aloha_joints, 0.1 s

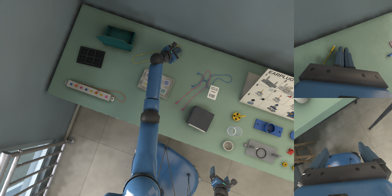R joints -8 -41 139 0 -69 -169, 298 -183 766, 48 7 -87, -2 -99 -10, 94. L joints 28 44 44 41 -59 118, 764 437 825, 70 -26 -66, -36 -93 -1, 6. Torso joints 587. Base. Camera 302 350 2245, 8 6 -99, 57 -82 0
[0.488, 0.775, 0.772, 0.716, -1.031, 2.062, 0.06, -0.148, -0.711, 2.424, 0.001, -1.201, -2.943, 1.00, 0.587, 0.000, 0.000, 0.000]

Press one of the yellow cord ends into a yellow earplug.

[0.519, 0.737, 0.915, 0.691, -1.134, 1.992, 0.00, -0.150, -0.712, 2.425, 0.000, -1.200, -2.942, 1.00, 0.587, 0.000, 0.000, 0.000]
